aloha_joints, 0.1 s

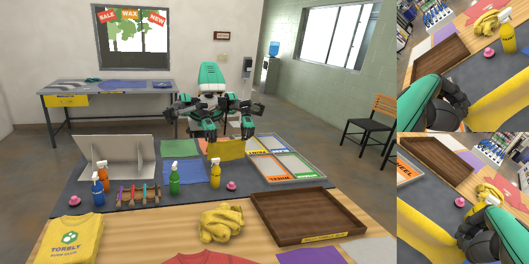R joints 106 31 -63 73 67 -79 32, 705 -124 182, 2 12 -99, 99 15 4, 0, tips 16 49 121, 23 58 126, 4 57 125, -12 50 119, -28 52 109. L joints 111 26 -70 75 65 -80 47, 694 77 180, 2 -12 -99, -100 2 -3, 0, tips 14 -49 120, 22 -59 126, 3 -58 124, -12 -50 119, -28 -54 109. Torso joints 133. Base. Camera 1927 -498 806, -89 20 -41, 21 98 4
[1.929, 0.462, -1.225, 1.304, 1.126, -1.404, 0.822, 0.00, 0.014, -0.049, 0.120, 0.022, -0.059, 0.126, 0.003, -0.058, 0.124, -0.012, -0.050, 0.119, -0.028, -0.054, 0.109, 1.859, 0.539, -1.104, 1.276, 1.165, -1.373, 0.560, 0.00, 0.016, 0.049, 0.121, 0.023, 0.058, 0.126, 0.004, 0.057, 0.125, -0.012, 0.050, 0.119, -0.028, 0.052, 0.109, 0.133, 0.000, 0.000, 0.000]

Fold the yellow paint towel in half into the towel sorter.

[1.960, 0.465, -1.260, 1.403, 1.105, -1.470, 0.978, 0.00, 0.021, -0.079, 0.101, 0.020, -0.032, 0.113, 0.004, -0.048, 0.120, -0.011, -0.050, 0.120, -0.028, -0.054, 0.109, 1.859, 0.596, -1.099, 1.309, 1.236, -1.362, 0.476, 0.00, 0.021, 0.079, 0.101, 0.020, 0.034, 0.114, 0.004, 0.044, 0.120, -0.012, 0.050, 0.119, -0.028, 0.053, 0.109, 0.132, 0.000, 0.000, 0.000]
